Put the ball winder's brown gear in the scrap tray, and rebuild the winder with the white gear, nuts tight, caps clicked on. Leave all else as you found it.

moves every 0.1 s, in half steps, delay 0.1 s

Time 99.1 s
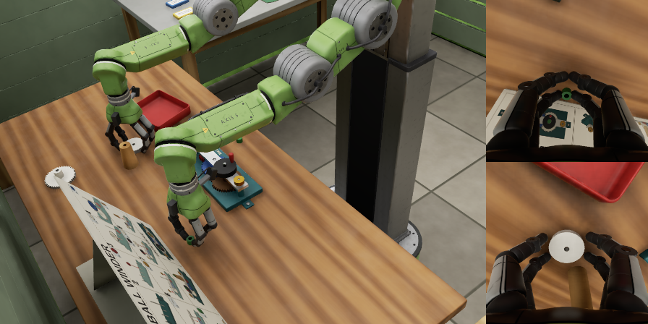C542 R399729532500600500596500474057t519463646i518537647m482537647r482464647e467654569 L453722441500600500581500441000t518510645i518495643m482486646r482514647e518650482

L560500520500398498500
L560500516502398498500
L560500514502398500500
L559500510500398500500
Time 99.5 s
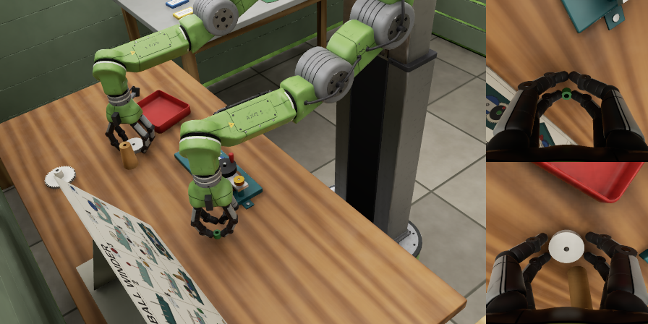C542 R399729532500600500596500474057t519463646i518536647m482537647r482464647e467654569 L466722445500600500598500518000t518510645i518495643m482486646r482514647e532656488

Rr500500499 L561500510500398498500
L563500506502398498500
L565500505502398500500
Ri500501500 L567500503500398500500
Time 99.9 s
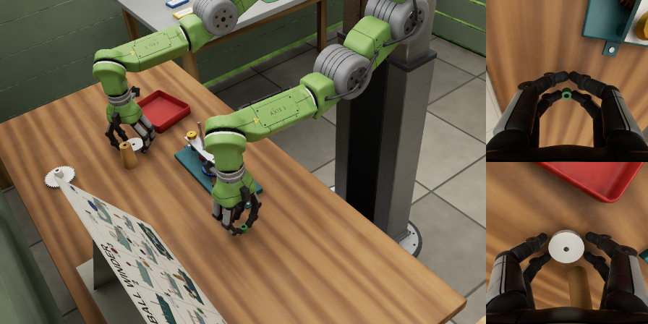C542 R400729532500600500596500474057t519463646i518536646m482536646r482464646e467654569 L478722447500600500562500579000t518510645i518495643m482486646r482514646e542657493

Rr500500501 L566500501500402498500
L562500500502410498500
L552500501502426500500
L534498501500452500500
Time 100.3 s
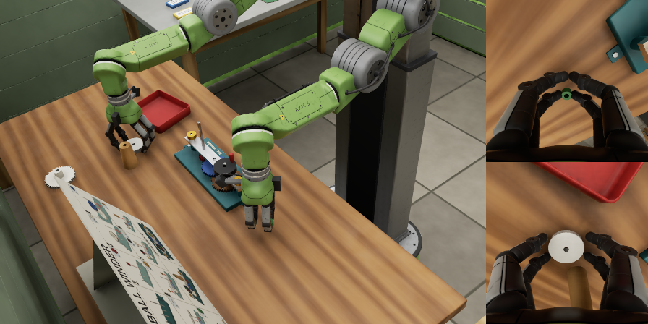C542 R400729532500600500596500474057t519463646i518537646m482537647r482464647e467654569 L491722447500600500500500600000t518510645i518495643m482486646r482514646e551656497

L518498500500476498500
hold
L502500502
hold
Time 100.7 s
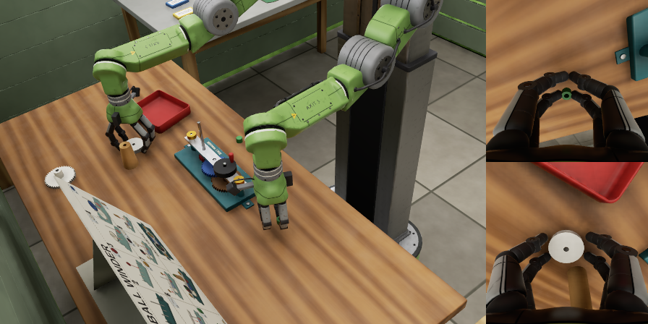C542 R400729532500600500596500474057t519463646i518537646m482537647r482464647e467654569 L495722447500600500484500599000t518510645i518495643m482486646r482514646e552656498

Rr500499500
hold
hold
L500500500
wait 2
